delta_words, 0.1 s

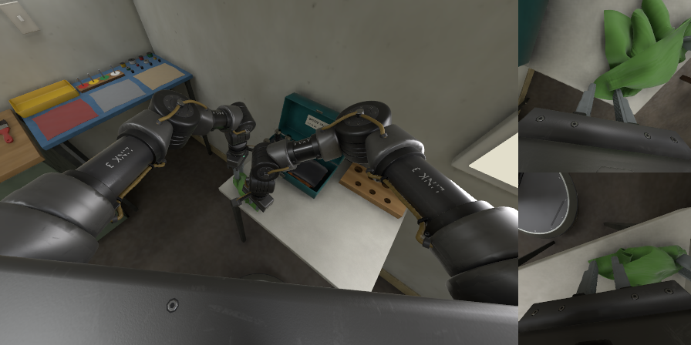R -16 676 323, -12 99 11, -69 -16 70, 26. L -88 675 471, -5 99 -15, -34 -16 -93, 32. Base. Head 5 55. Camera 692, 0 82 58, 100 0 0

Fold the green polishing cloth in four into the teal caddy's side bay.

R left 1 down 5 away 1 tipnear 4 tipright 4 open 1 L left 1 down 3 near 2 tipright 1 open 4 B500500500 E500500
